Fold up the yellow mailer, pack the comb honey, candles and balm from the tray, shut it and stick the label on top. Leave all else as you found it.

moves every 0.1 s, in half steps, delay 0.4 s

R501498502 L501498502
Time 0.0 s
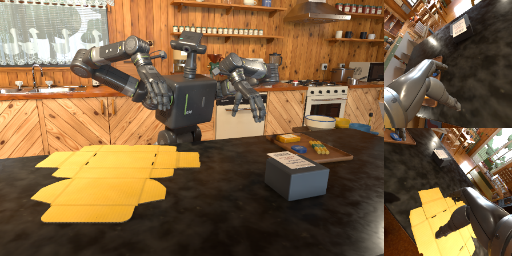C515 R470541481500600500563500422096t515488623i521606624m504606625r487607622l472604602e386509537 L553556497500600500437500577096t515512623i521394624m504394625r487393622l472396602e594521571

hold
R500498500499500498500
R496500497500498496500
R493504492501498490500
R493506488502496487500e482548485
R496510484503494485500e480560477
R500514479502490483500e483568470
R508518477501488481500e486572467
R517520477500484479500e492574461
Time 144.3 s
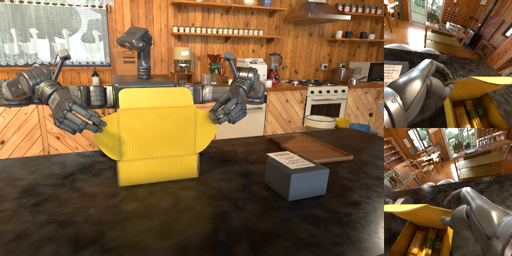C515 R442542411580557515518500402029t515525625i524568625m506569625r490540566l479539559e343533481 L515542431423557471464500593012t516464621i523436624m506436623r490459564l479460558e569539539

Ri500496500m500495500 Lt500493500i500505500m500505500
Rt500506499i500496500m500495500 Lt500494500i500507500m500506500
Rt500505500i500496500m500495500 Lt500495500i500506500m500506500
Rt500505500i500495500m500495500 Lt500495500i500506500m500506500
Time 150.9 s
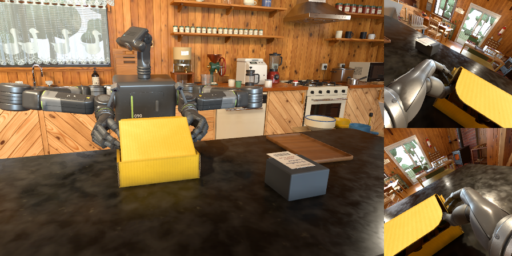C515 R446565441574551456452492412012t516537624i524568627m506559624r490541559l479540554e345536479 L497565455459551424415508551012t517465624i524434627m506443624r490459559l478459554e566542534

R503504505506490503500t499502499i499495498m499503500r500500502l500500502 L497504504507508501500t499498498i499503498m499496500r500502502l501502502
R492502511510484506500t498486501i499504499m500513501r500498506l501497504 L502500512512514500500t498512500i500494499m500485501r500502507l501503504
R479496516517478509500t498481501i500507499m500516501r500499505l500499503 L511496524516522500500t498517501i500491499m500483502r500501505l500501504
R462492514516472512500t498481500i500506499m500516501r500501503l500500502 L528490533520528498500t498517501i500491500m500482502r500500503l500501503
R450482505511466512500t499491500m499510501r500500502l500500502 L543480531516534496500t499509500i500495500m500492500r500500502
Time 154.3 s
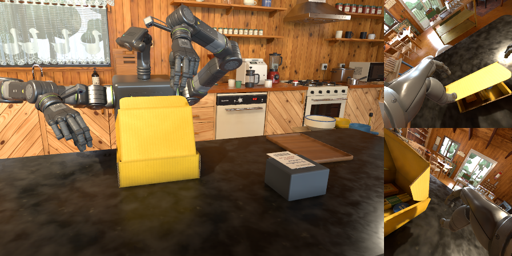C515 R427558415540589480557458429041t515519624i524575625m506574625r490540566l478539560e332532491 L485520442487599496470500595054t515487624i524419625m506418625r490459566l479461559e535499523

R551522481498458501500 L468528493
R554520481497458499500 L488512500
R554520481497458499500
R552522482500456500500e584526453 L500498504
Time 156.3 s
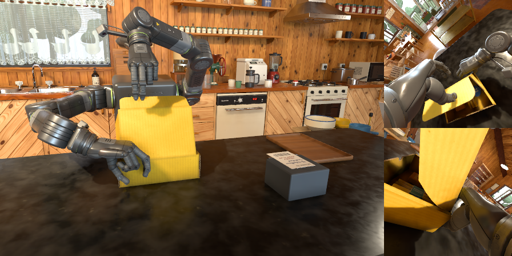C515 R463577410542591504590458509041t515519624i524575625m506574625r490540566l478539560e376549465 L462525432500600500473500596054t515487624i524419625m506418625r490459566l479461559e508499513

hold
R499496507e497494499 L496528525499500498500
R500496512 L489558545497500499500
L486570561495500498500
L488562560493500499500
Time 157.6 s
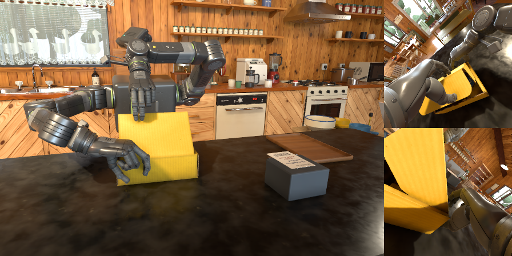C515 R462577411542591504590458509041t515519624i524575625m506574625r490540566l478539560e375548466 L459545447503599489473511596057t514490624i524418625m506418625r490459566l479461559e520499516

L506528485
L508528477t501496500e493514488
L510526476505498502500e496514489
L510526476510498501500t501496501
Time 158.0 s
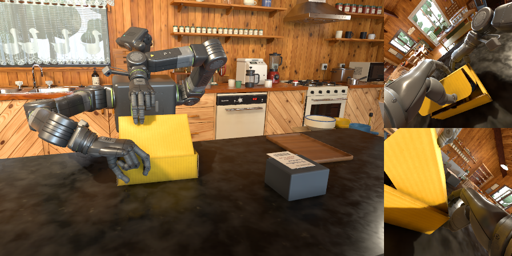C515 R462577412542591504590458509041t515519624i524575625m506574625r490540566l478539560e375548466 L459549447507596473474528593057t515490624i524419625m506419625r490459566l479461559e521498516

L506524485505500502500t501495501
L503526496495500498500
L501524506489500497500t502492500i500502500m500502500
Rt502500500 L501524511486500496500t502490499i500503500m500503500r500500501l500500499
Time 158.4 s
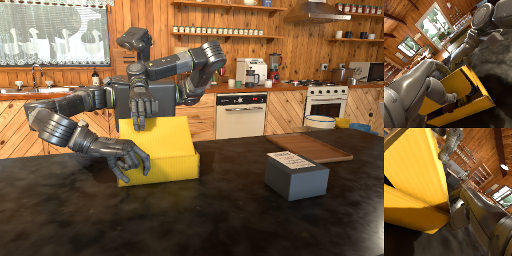C515 R462577411542591504590458509041t514519624i524575625m506574625r490540566l478539560e375548466 L459554443509594467475534591056t515489624i524419625m506419625r490459565l479461559e520500515

L500520512490500499500t501491499l500499498
Rt503501501i500500501 L500516512r500500499
L499510507i499503500
L502506503500500500500t500494500l501500499
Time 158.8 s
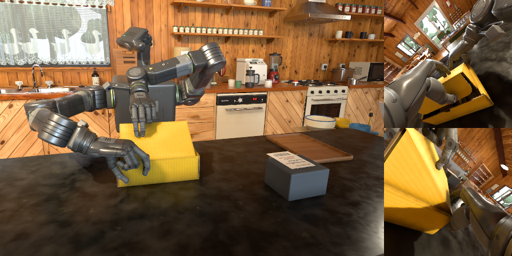C515 R462577411542591504590458509041t514519624i524575625m506574625r490540566l478539560e375548466 L460558443510593465475536590058t514491625i524419625m506419625r490460564l479461559e519502513

Rt502501500 Lr499499499
Ri500500499 Li500503500r499499498l500500498
L502500499r500499498
L501498502505498502500t500497500i500501500m500502500r500500499
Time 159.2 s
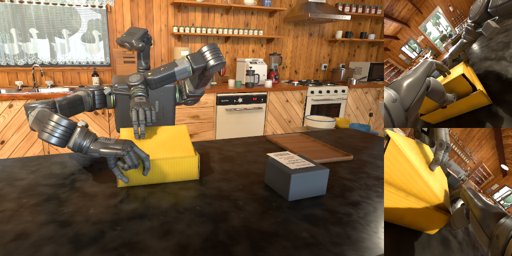C515 R462577411542591505590458509042t515518625i524575626m506574625r490540566l478539560e375548466 L459561444511592462475540588056t515489624i524419625m507418625r491460563l478460558e519503513

L501496502514500504500t500499500i499500500m500499500r500501501l501500501
L500496504522500506500t500501500i500499500
L500494504525500507500i500499500m500499500
Rt502501499 L499496507527500508500e502502499
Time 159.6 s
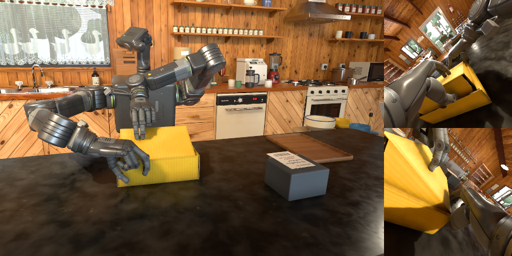C515 R462577411542591505590458509041t515519625i524575625m506574625r490540566l478539560e375548466 L459561444511592461476540588056t515490625i524420626m506419625r490459561l478460556e519503513

L501502506530500508500t500499500m500501500
L500508504530500508500i500501500m500502500
Rt500501500 L500512504530500508500m500503500
L500514504527500508500i500502500
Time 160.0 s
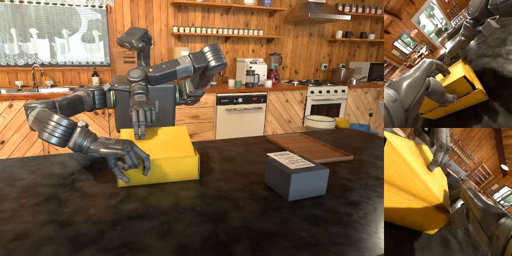C515 R462577411542591504590458509041t516519625i524575625m506574625r490540566l478539560e375548466 L459560445507596473474528592060t514491625i523417626m506415625r490460563l479460557e520503513

L499514503527500508500i500501500m500504500
Rt499500500 L499514503525500507500
L501512502519500505500m500505500
L502510503511500503500
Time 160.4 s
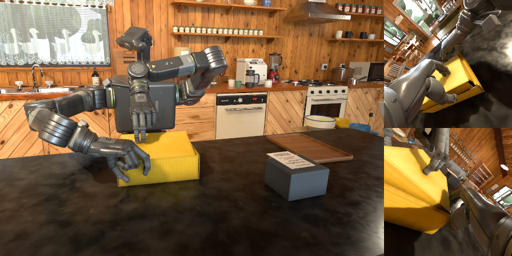C515 R462577411542591504590458509040t516520624i524575625m506574625r490540566l478539560e375548466 L459562447503600491473509596060t514491625i523417626m506415625r490460563l479460557e521505512

Rt499499501 L502510503
L502508503503500501500m500500501
Lm500498500
Li500502500
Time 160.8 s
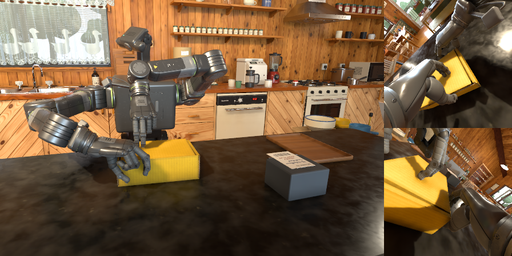C515 R462577411542591504590458509040t515520624i524575625m506574625r490540566l478539560e375548466 L458564447499600505473495596058t514491625i523417625m506418625r490460563l479460557e521508510

Lm500497500
R502498503 Li500503500
R498494501t501501500 L502496503m500499500
R485468490500510500500 L507468505500502500500
R469438478500518500500 L520438507497506499500i499503500m500499500e516474521
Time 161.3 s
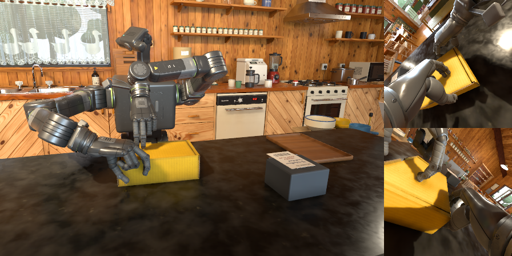C515 R462577411542591504590458509042t514518625i524575625m506574625r490540566l478539560e375548466 L458565447498600505473494596058t514490625i524417625m506418625r490460563l479460557e521509510

R453412483498526501500 L546432516486512499500i500499500r500500501l500500501e549468539
R447406500498526501500 L570452527476518498500i500497500r500500502l500500502
R445420524499530503500 L589472532470522496500r500500502
R447438544500534504500e402454546 L595478534469524497500t501500500r500500502
R445460558503538505500e400454554 L592480533469524497500l500501501
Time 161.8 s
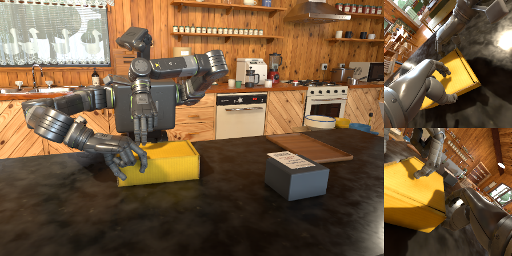C515 R458570408542591501591458502041t515519625i524575625m506574625r490540566l478539560e370543467 L461559448499600504475496597057t514490625i523420625m506417625r490460563l479460557e525505513

R445468565503538505500 L590480534469522497500r500500501
R447474569503538505500 L582480532472520495500
R447476569504538507500 L573486528475518496500e576532574
R451476564504536507500 L546490516
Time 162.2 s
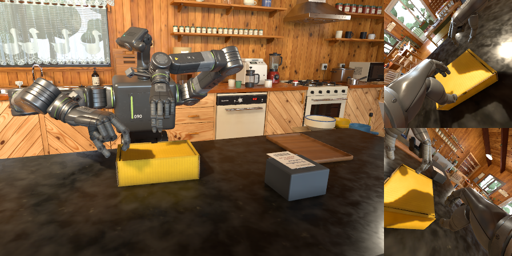C515 R449557411540591494590459486041t515519625i524575625m506574625r490540566l478539560e357537472 L475554452500599487487513598059t515490625i523417625m506417625r490460565l479460558e541505523

R458478556503532505500
R474486535502520503500 L501498502500502500500
hold
R499498503 L501498502500500500500
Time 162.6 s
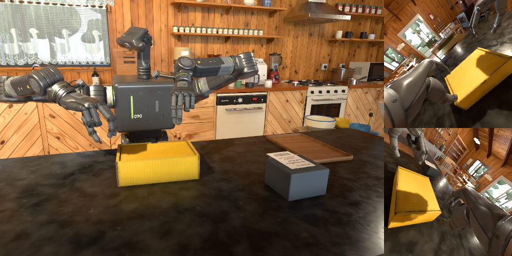C515 R438552423534593485585463463041t515519625i524575625m506574625r490540566l478539560e340529484 L491550457499595468502532595059t515490625i523417625m506416625r490460566l478461559e559510538

hold
hold
Rt500506499i500496500m500495500 L538502506490494499500t500495500i500505500m500505500
L576508508480488497500t500489500i500511500m500511500
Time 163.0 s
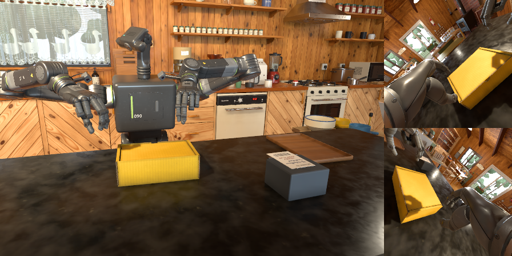C515 R432550431529594481579465450041t515519625i524575625m506574625r490540566l478539560e333527491 L493550458499594466504534594059t515490625i523417625m506417625r490460566l478461559e562511541

Rt500505500i500496500m500495500 L606514509473484497500t500488500i500512500m500512500
Rt500503500i500496500m500496500 L611516509473482497500t500489500i500512500m500512500e550550568
Rt500503500 L611518506472482495500t500492500i500505500m500505500
Ri499500500 L606520500473482497500t500497500i500504500m500504500
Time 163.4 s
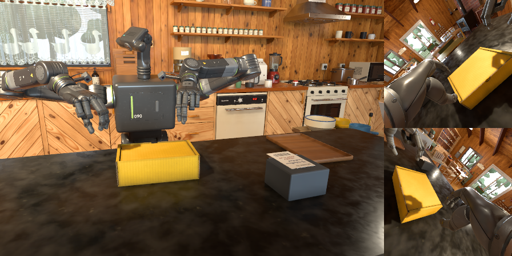C515 R432550430529594482579466450035t515522624i524573625m506572625r490540566l478539560e333527491 L497550457500593462502538593053t515488625i523420625m506419625r490460566l478461559e565514545

Rt501512497i499495499m500494498r500500498l501500498 L604522492475484496500t500498499i500503499
Rt500501500i500501500m500499500r500500499l501500500 L606526484475484496500t501490497i500507498m500507498r500500498l500500499
Rt500508498i500496499m500496499r500500499l500500499 L604530476477486497500t500499500i501500500m500501500r500500501l501500500e517550539
Rt499494501i501500501m500503501r500500501l500500501 L602534473477486497500i500498501m500498501r500500501e512542530
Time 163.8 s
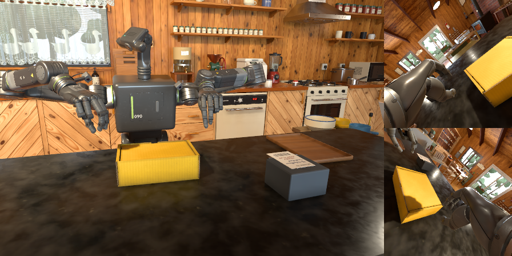C515 R432550431529594482580466450026t516526624i524568625m506567625r490540566l478539560e333527491 L518553458508584447493554584028t515475625i523432626m506432625r490460566l478461559e574525558

Rt499495501 L600534469477486497500m500497501l500500501e508540518
Re501494502 L597536468477486497500e506540510
L591534470477488497500e503536501
L576526476482490496500
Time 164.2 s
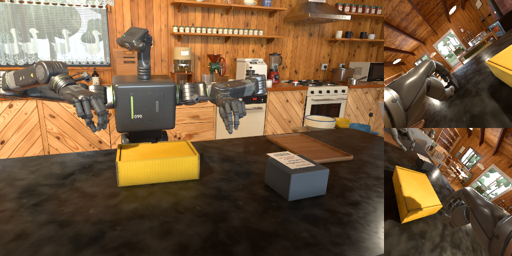C515 R432550431529594482579466450018t516532623i523567625m506564624r490540565l479539559e333527491 L536557455514576436487565575018t516469623i524437624m506437624r490460565l479461559e578533564

L548516487489492497500
L520502495495496498500
hold
hold
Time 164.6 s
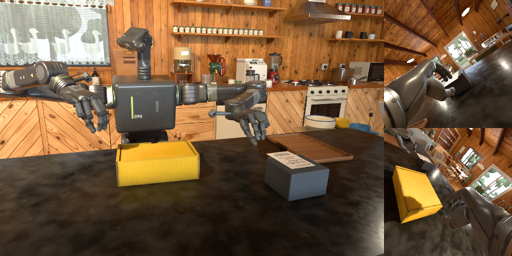C515 R432550430529594482579466450024t515528624i524566626m506566625r490540566l479539560e334527491 L557565447522564427482577562024t515473624i523434625m506434625r490460566l478461560e579542567

hold
hold
L498498501
R497500502 L496498500
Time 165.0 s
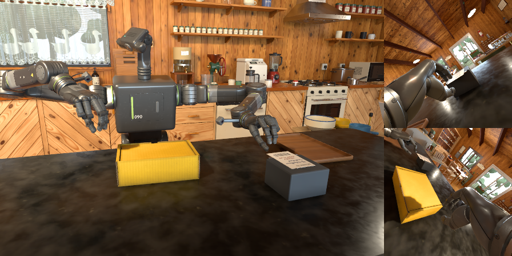C515 R432549431529594482579466450024t515527624i524566626m506566625r490540566l479539560e333527491 L561566446525562425481579559024t515473624i523434625m506434625r490460566l478461560e579543567

hold
hold
L498496501
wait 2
L507502480
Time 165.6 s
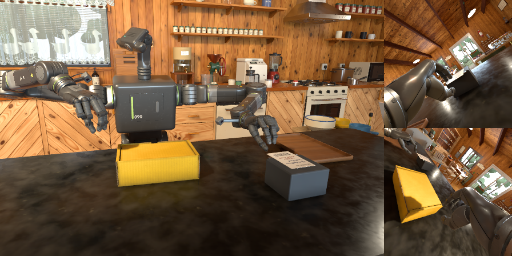C515 R432550431529594482579466450024t515527624i524566626m506566625r490540566l479539560e333527491 L561566446525562425481579559024t515473624i523434625m506434625r490460566l478461560e579543566

L514508460
R500498500 L517510445
L517506445
L516502452
L513500463e488496463
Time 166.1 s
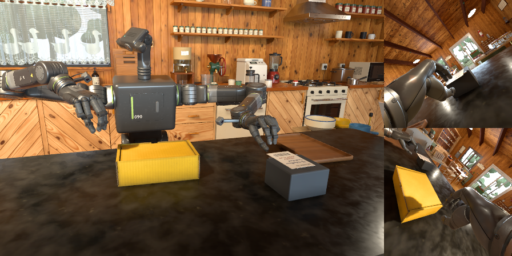C515 R432550431529594482579466450024t515527624i524566626m506566625r490540566l479539560e333527491 L562566443525562425481579559024t515473624i523434625m506434625r490460566l478461560e579543566

L508496477
hold
hold
hold
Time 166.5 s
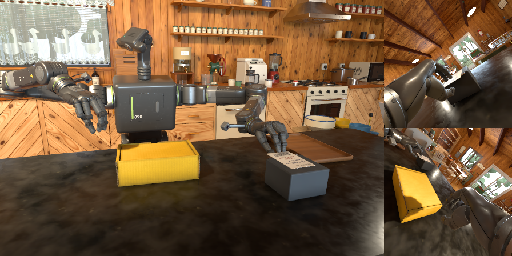C515 R432550430529594482579466450024t515527624i524566626m506566625r490540566l479539560e333527491 L565568432525562425481579559024t515473624i523434625m506434625r490460566l478461560e577544556

hold
hold
hold
hold
hold
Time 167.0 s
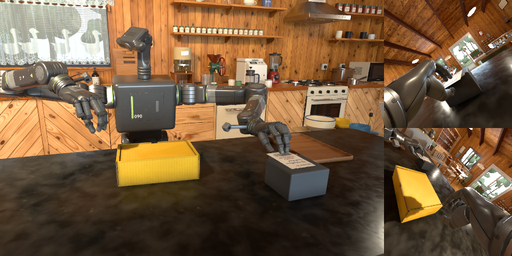C515 R432550430529594482579466450024t515527624i524566626m506566625r490540566l479539560e333527492 L566568431525562425481579559024t515473624i523434625m506434625r490460566l478461560e576543554

Lt500494500i500505500m500505500
hold
Lt500494500i500506500m500505500
Lt500495500i500506500m500505500
Lt500496500i500506500m500505500
Lt500496500i500506500m500505500
Lt500495500m500505500
Lt500499499i500502499m500501499
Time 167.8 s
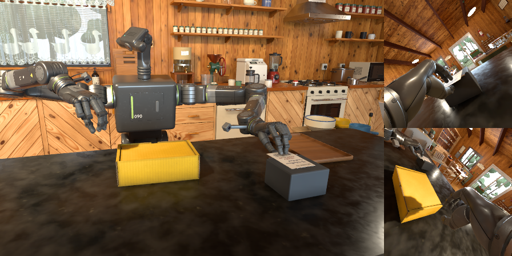C515 R432550430529594482579466450024t515527624i524566626m506566625r490540566l479539560e333527492 L566568431525562425481579559012t515467624i524440626m506439625r490460566l478461560e576543554

Lt500493497i499505498m500504498r500500499l501500499
Lt501487495i498508497m499507496r500500497l501500497
L499500503t501484494i498510496m499508496
Lt501487496m499509496r500500497l501500497
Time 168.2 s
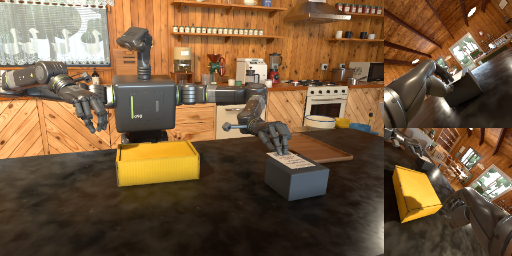C515 R432550430529594482579466450024t515527624i524566626m506566625r490540566l479539560e333527492 L566568431525561425481579558005t515464625i524444626m507444626r490460566l478461560e576543554

Lt502490496m499509495r500500497l501499497
Li497510496r500500497
Lr500500497l500500498
Lr500500497l500500498
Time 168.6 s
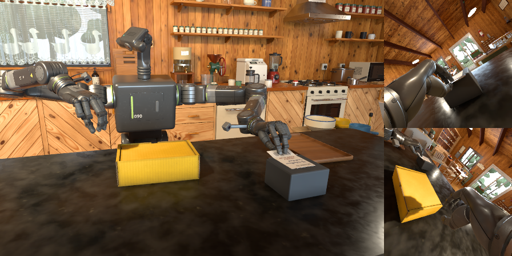C515 R432550430529594482579466450024t515527624i524566626m506566625r490540566l479539560e333527491 L566567431525561425481579558000t515458623i524445626m506444625r490460563l479461557e576543554

hold
R503498501500498500500 L500502504
R517502490498488497500 L501494502503500501500r500499498l500499499
R537508477497478495500 L501482502505500502500
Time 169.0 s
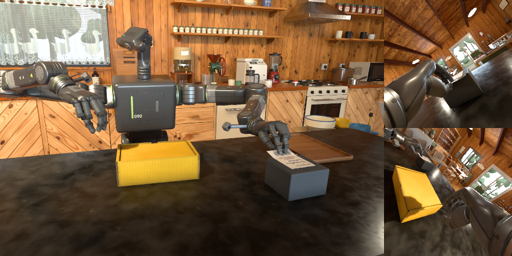C515 R432550430529594482579466450024t515527624i524566626m506566625r490540566l479539560e333527491 L566567431525561425481579558000t515459623i523445626m505445625r490460559l479460554e576543554

R550512470496470493500 L503464496509500504500
R551512469495470491500 L503450494514500504500t501490496m500506497r499499499l500499499
R547510474495470491500 L504432491517500506500
R541508475497474490500 L504422486519500505500e484428484
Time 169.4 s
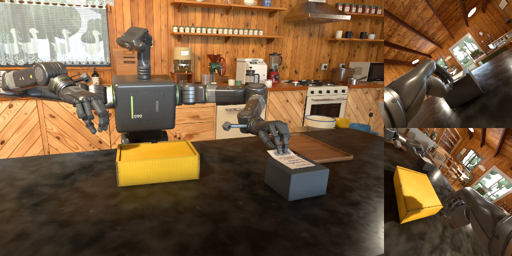C515 R435551428532593483582464456024t515527624i524566626m506566625r490540566l479539560e336527489 L566566430525562426481578559000t515458623i523446625m505446624r491459557l479459552e576542554

R528504484e529518474 L504410482520500507500t501491497m500505498r500498499e477416479
R512502493498494497500e515506489 L505406481519500505500e469414478
L503406489515500506500e472424486
R497496504 L494412497512500505500
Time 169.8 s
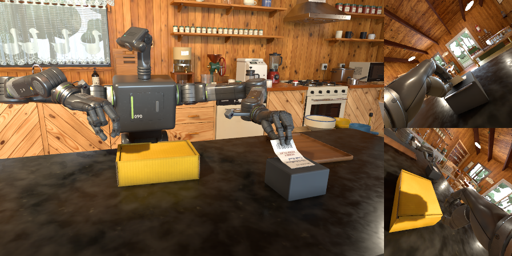C515 R445553423539591488587459474024t515527624i524566626m506566625r490540566l479539560e344532480 L567556429522570432478571567000t515458622i523447625m505447623r490459556l478459551e575533553

L463446507
L425480510503502501500
L398500511e487486485
L390500512500504500500t500490497i499508497
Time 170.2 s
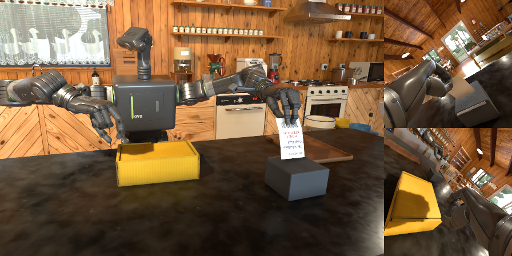C515 R447553421541590489587457476024t515527624i524566626m506566625r490540566l479539560e346533479 L567541426520577439476564573000t515458623i523447625m506447624r490457556l478458551e571521551

L387498515
L385498516500504500500
L387500515500504500500e471480466
L386502514e465474462
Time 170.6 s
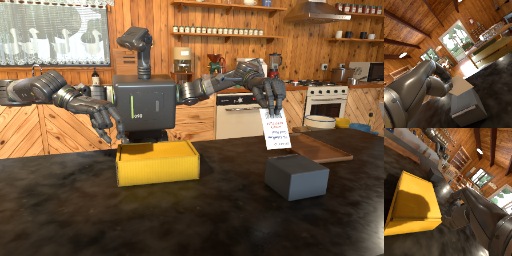C515 R446554421541590489587457476024t515527624i524566626m506566625r490540566l479539560e346533479 L553537427519579441477562575000t515458623i523447625m506447624r490457556l478458551e568515549

L389502514500504500500e461474460
L389502514e459478456
L390504516500504500500e454478455
L389504514e448478451
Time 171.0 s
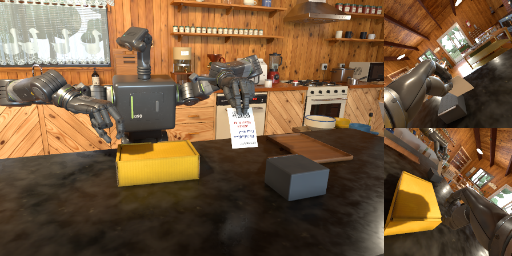C515 R446553422541590489587457476024t515527624i524566626m506566625r490540566l479539560e346533479 L532537430517579441478562576000t515458623i523448625m506447624r490457556l478458551e564512544

L389504514501504502500e445482451
L389504514t500489496i498509497m500506498e440482451
L391506515500504500500e434482452
L391506515e427482452
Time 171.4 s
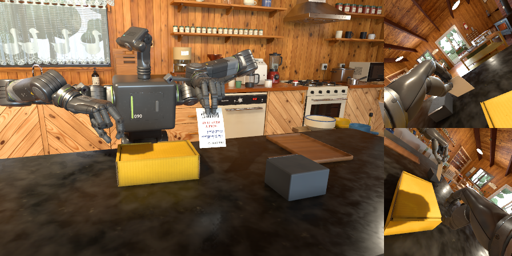C515 R446554421541590489587457476024t515527624i524566626m506566625r490540566l479539560e346533479 L507538433516578440480562576000t515458623i523448625m506447624r490457556l478458551e553506534

L400504515500504500500e434486459
L416502513e442492466
L449502508e465498478
L480498505
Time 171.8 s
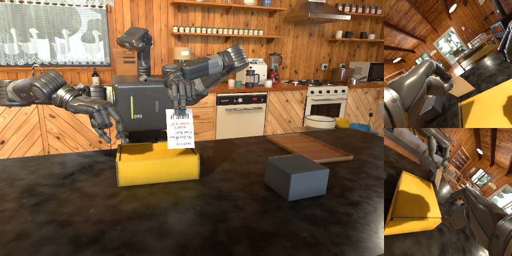C515 R446554421541590489587457476024t515527624i524566626m506566625r490540566l479539560e346533479 L489539435515579440482562576000t515459623i523448625m506447625r490457556l478458551e544503527

hold
hold
hold
hold
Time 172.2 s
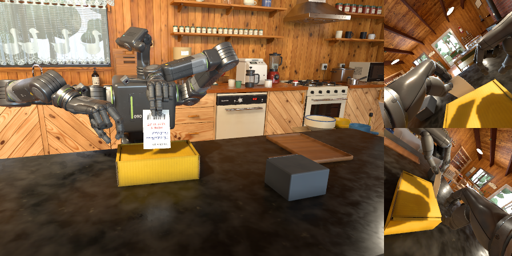C515 R446554421541590489587457476024t515527624i524566626m506566625r490540566l479539560e346533479 L474540436514579440482562577000t515459623i523449625m506447625r490457556l478458551e533501520

L502510499
L503520498
L503530498
L502528503
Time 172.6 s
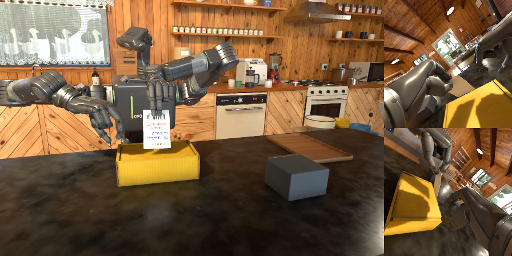C515 R446554421541590489587457476024t515527624i524566626m506566625r490540566l479539560e346533479 L474540436514579440482562577000t515459623i523449625m506447625r490457556l478458551e533501520

L499532514
R506498503 L495532528e499508494
R535502505 L495538535t499487495e497506495
R570506506 L493542541t500486495m499507497e496506493
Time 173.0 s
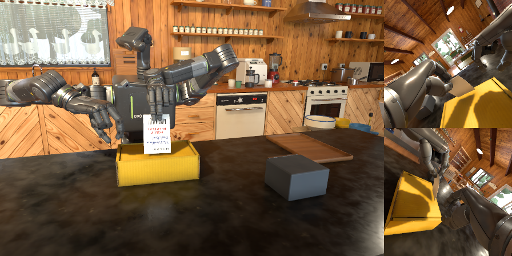C515 R446554421541590489587457476024t515527624i524566626m506566625r490540566l479539560e346533479 L475544435514579440482561577000t515459623i523449625m506447625r490457556l478458551e533503519

R596512508 L494546538
R602514507 L496548534
R603520511 L497548527
R597522514e572484473 L496540521
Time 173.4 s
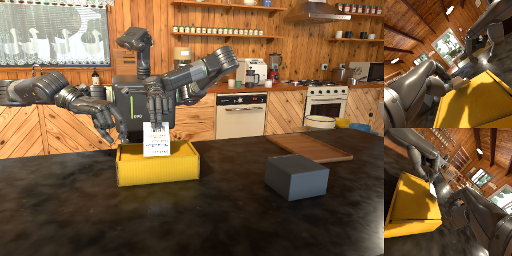C515 R450554422541590489587457476024t515527624i524566626m506566625r490540566l479539560e347532478 L473551440514579440483562577000t515459624i523449625m506448625r490457556l478458551e533505518

R585522517e566484479 L496522514
R566520516
R538522511500500500500
R515524506
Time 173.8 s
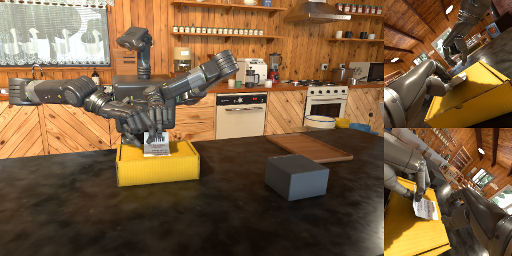C515 R469558423541591489587458476024t515527624i524566626m506566625r490540566l479539560e360530472 L472561446514579440482562577000t515459624i523449625m505448625r490457556l478458551e532508515

R503518501
R501512502
hold
Rt499497501
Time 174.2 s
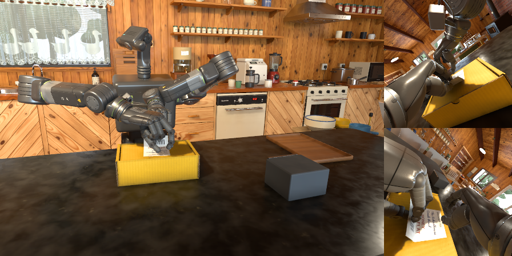C515 R480562425541591489587458476024t515527624i524566626m506566625r490540566l479539560e369528469 L472563447514579440482562577000t515459624i523449625m505448625r490457556l478458551e532509514

hold
Rt499496501
Rt499495501
Lt500493497i499504498m500503498
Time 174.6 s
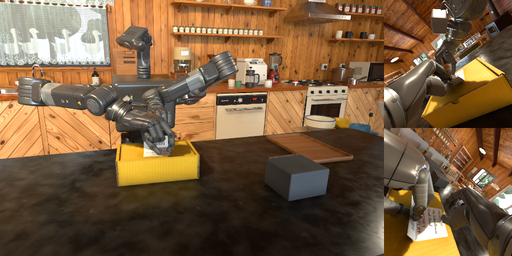C515 R480564425541590489587457476022t516530623i524566626m506566625r490540566l479539560e370530469 L472563447514579440482561577000t514459624i523449625m505448625r490457556l478458551e532509514

Rt499494502 Lt499500500i500501500m500501500
Rt499494502 Lt500501500i500499500m500499500
Rt499493502 Lt500501500i500498500m500498500
L502498503t500501500i500497500m500497500
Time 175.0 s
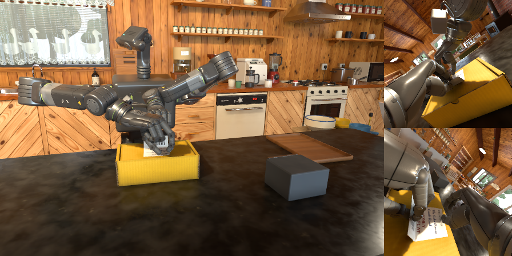C515 R480564425541591489587457476022t516530624i524566626m506566625r490540566l479539560e370530469 L472563447514579440482561577000t514460624i523449625m505448625r490457556l478458551e532509514

Rt498492501 Lt500502499i500496500m500497500
Lt501509499i500490500m500491500r500502504l500500502
Rt498492501 Lt501513499i500488500m500489500l500501503
Rt498492501 Lt501513500r500502507l501503504
